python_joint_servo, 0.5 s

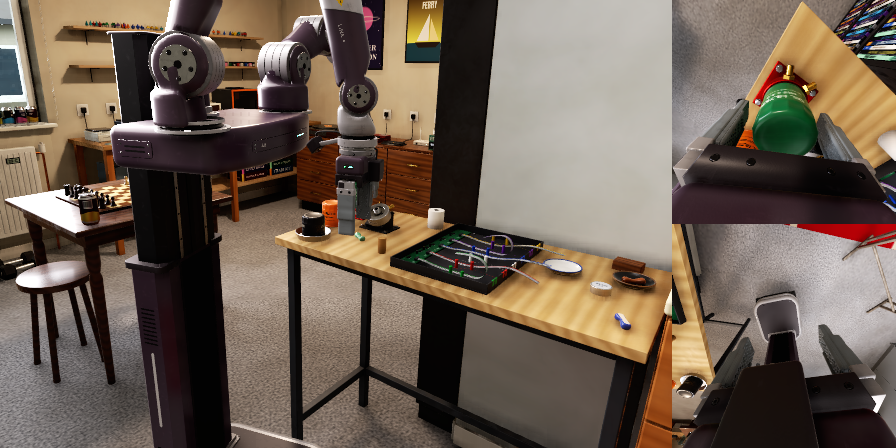R joints -18 16 41 111 0 13 18, 335 -98 217, 0 0 -100, 0 -100 0, 94. L joints 81 62 24 72 0 23 -167, 126 623 80, 0 0 -100, 100 8 0, 94. Torso joints 904. Base. Camera 590 -926 486, -32 90 -31, 94 34 1
right.servo_j([-0.313, 0.282, 0.711, 1.929, 0.003, 0.220, 0.311])
right.gripper.move(0.094)
left.servo_j([1.421, 1.077, 0.416, 1.249, -0.001, 0.403, -2.910])
left.gripper.move(0.094)
torso.move(0.904)
base.move(0.000, 0.000, 0.000)

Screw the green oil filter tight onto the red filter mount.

right.servo_j([-0.312, 0.282, 0.711, 1.930, 0.003, 0.219, 0.309])
left.servo_j([1.419, 0.980, 0.419, 1.315, -0.001, 0.430, -2.914])
